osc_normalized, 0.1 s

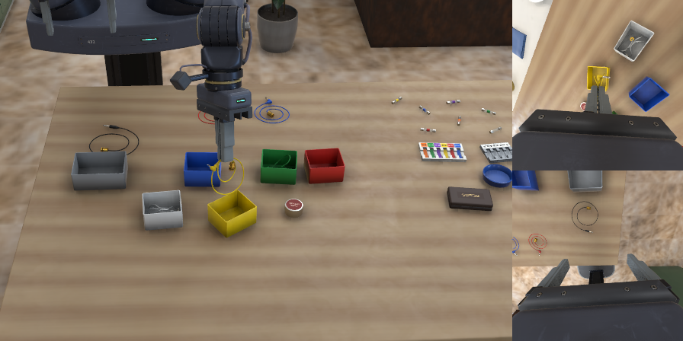R 441 -63 231, 0 0 -100, 0 -100 0, 110. L 750 192 133, 37 -1 -93, -83 -45 -32, 2. Camera 1771 104 942, -76 11 -64, 12 99 2

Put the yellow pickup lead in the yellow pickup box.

[0.000, 0.000, 0.000, 0.000, 0.000, 0.000, -1.00, 0.069, 0.022, -0.002, 0.000, 0.000, 0.020, 1.00]
